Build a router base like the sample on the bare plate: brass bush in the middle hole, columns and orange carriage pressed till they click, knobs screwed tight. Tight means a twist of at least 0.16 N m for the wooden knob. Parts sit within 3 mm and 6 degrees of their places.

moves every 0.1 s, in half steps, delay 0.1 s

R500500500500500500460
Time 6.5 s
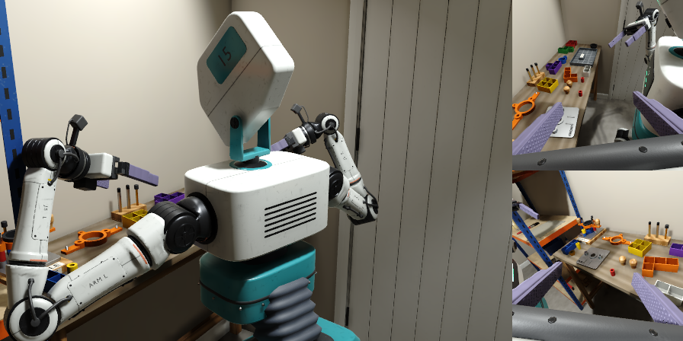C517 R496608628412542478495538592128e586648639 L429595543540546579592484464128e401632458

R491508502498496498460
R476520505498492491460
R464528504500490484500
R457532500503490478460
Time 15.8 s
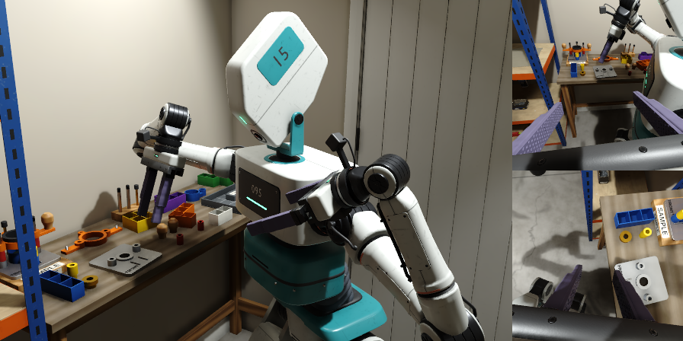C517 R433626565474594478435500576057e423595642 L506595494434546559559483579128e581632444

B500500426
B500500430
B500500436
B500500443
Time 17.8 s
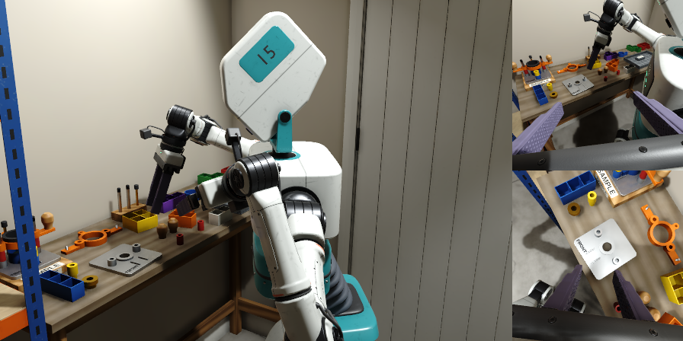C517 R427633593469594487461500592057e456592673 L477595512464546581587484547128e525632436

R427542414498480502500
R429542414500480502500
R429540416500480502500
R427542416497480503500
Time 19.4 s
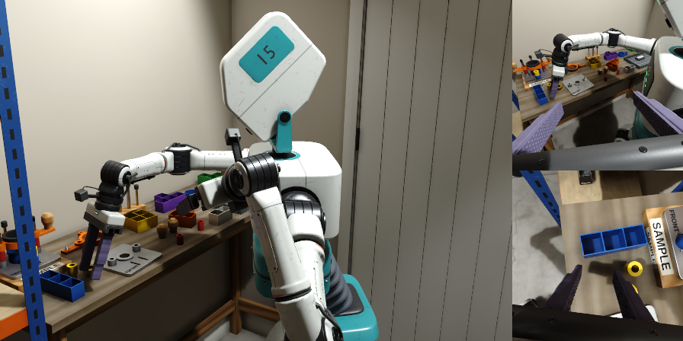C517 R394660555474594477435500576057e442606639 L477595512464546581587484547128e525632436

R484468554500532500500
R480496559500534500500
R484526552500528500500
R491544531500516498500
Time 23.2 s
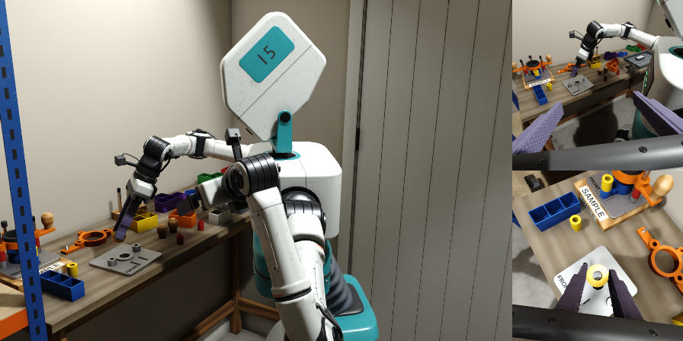C517 R406651592456589486469500595038e454604673 L477595512464546581587484547128e525632436

R503540505
R502522500
R500510500
R500502500
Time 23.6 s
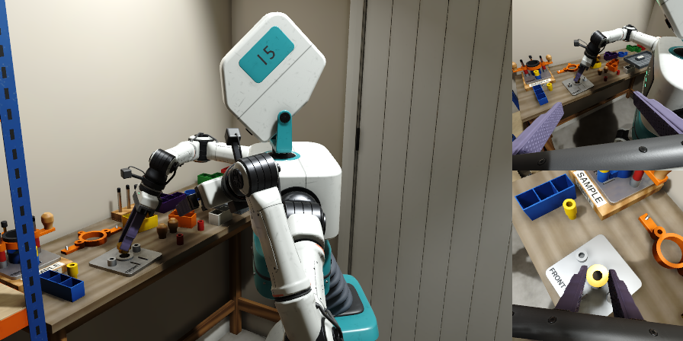C517 R407659594456589486469500595038e456607675 L477595512464546581587484547128e525632436

hold
hold
R500502500500500502500
R500506502
R500508502
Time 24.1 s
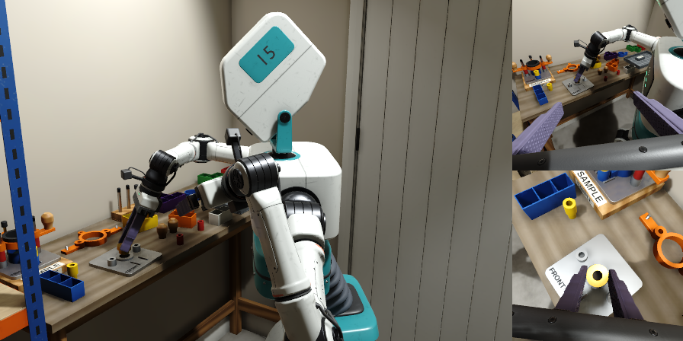C517 R407660594456588486469500595038e456607676 L477595512464546581587484547128e525632436

R500506500
R502504500
R504502501
R504502501
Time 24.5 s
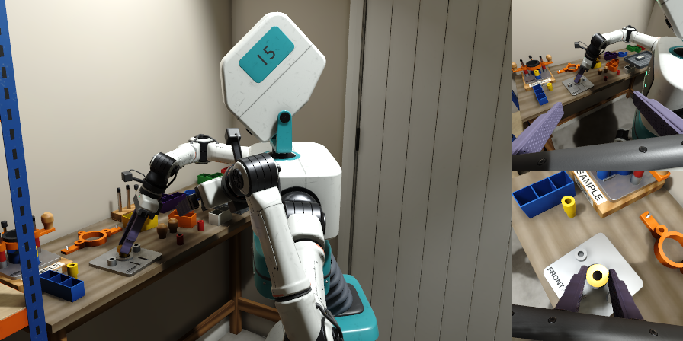C517 R407661594455588486469500595038e456608676 L477595512464546581587484547128e525632436

R502504498501500496500
R500506498504500491500
R498508498505500487500
R498510500505500485500
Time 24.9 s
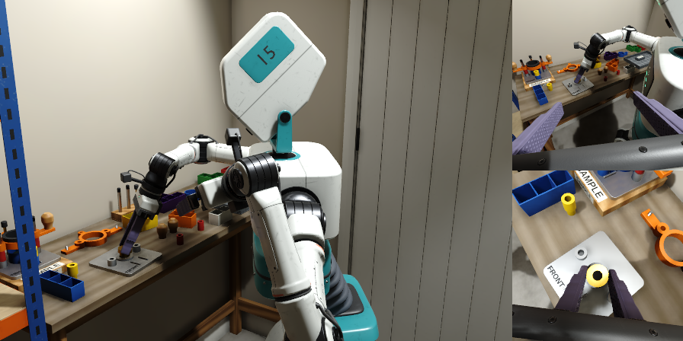C517 R407662594458590487469500595038e455608675 L477595512464546581587484547128e525632436

R498506500502500490500
R498506500501500496500
R498506500
R500506500
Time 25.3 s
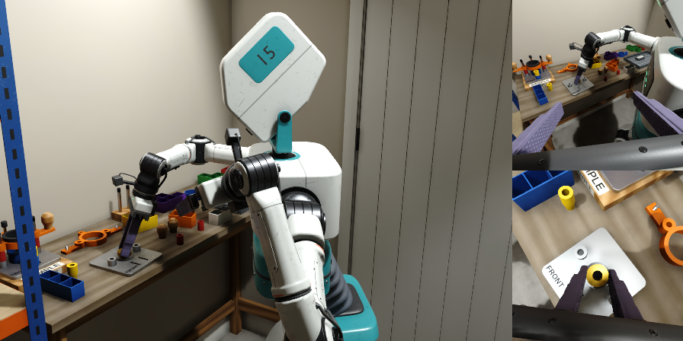C517 R407664594465593489469500595038e454608672 L477595512464546581587484547128e525632436

R500502500500500500500
hold
hold
R500500500500500500512
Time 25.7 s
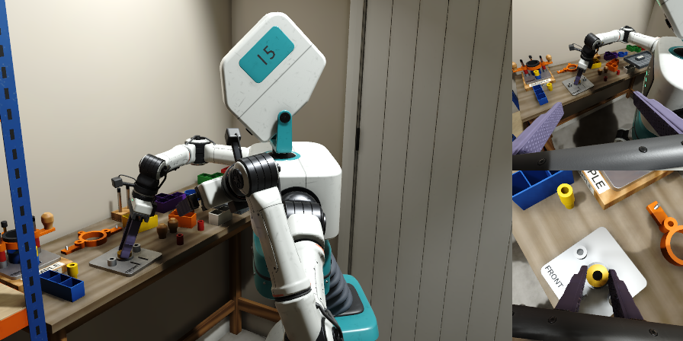C517 R407665594466593489469500595038e453608672 L477595512464546581587484547128e525632436

hold
hold
hold
R500492500
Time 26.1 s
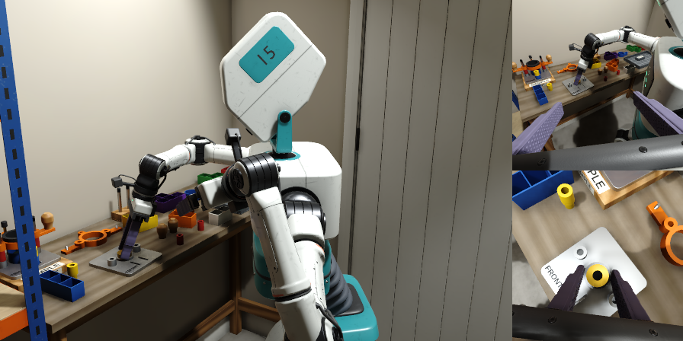C517 R407665594466593489469500595050e453608672 L477595512464546581587484547128e525632436

R500472500
R501448504500500500526
R504428519500500498500
R509426541501502496500
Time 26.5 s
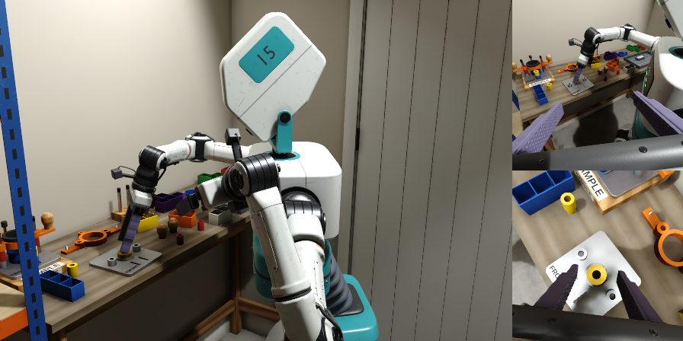C517 R407657594466593489469500595076e453606672 L477595512464546581587484547128e525632436

R518448574501502494500
R524472602502502492500
R527492617502504490500
R527502623504504491500
